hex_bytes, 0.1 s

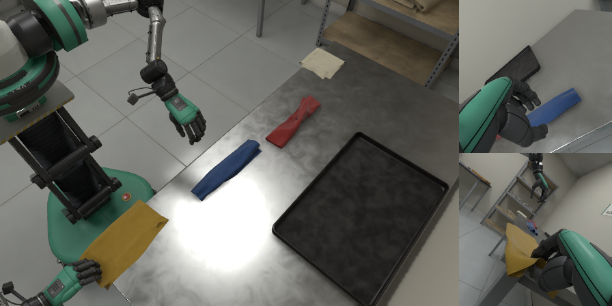R -403 1037 308, 45 76 47, 51 -65 57, 0, tips 16 46 120, 21 59 125, 4 60 124, -13 58 122, -28 59 110. L -132 876 672, 12 98 -13, -72 17 67, 33, tips 15 -23 124, 21 -71 125, 4 -71 125, -13 -71 122, -28 -73 110. Base. Camera 1042, 0 82 57, 100 0 0

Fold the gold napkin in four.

8028047EC800800800FFF8008008008008008008008008008007F4800800800800800800800800800800A83800800800800800800800800800800800800800800800800800800
